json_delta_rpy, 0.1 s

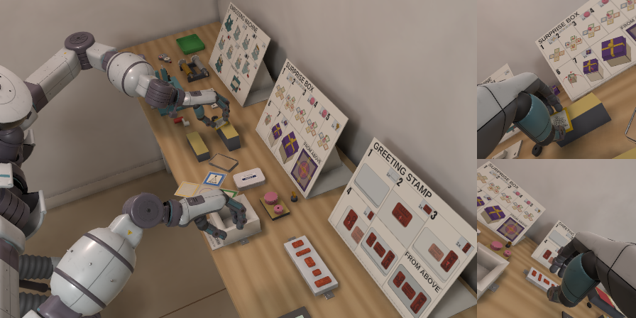R 645 -500 1045, 41 -10 -91, 91 2 41, 29, tips 20 28 153, 34 76 155, 9 77 156. L 823 117 932, 34 0 -94, -94 1 -34, 32, tips 21 -32 153, 34 -82 154, 9 -87 154. Camera 441 -1375 2011, 21 74 -64, 92 -38 -12

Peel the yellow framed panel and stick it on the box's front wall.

{"right": {"position": {"x": -0.1, "y": 0.0, "z": 0.0}}, "left": {"position": {"x": -0.3, "y": -0.1, "z": 2.3}, "grip": 0.23}}
